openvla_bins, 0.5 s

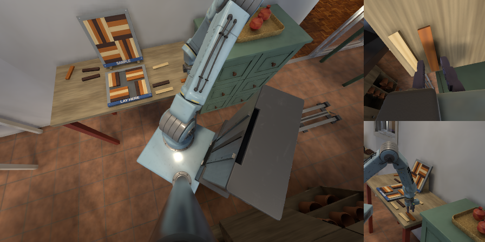R 50 -291 796, 1 36 93, -18 -92 36, 30. Camera 684, 0 -37 -93

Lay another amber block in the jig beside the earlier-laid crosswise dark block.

132 130 135 128 122 119 107
